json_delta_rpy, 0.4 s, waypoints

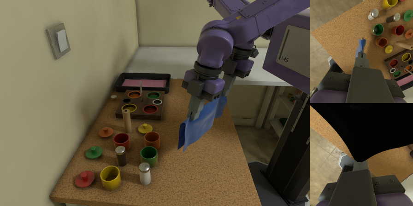R 431 27 191, 19 0 -98, 53 -84 10, 2. L 582 120 191, 18 -1 -98, 53 -84 10, 2. Base. Camera 788 542 532, -18 -82 -55, -97 23 -3

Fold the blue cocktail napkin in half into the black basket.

{"right": {"position": {"x": -2.0, "y": -1.2, "z": 1.1}, "rotation": {"roll": 0.1, "pitch": 0.0, "yaw": -0.8}}, "left": {"position": {"x": 0.3, "y": -3.1, "z": 1.0}, "rotation": {"roll": -0.1, "pitch": -0.5, "yaw": -1.0}}}
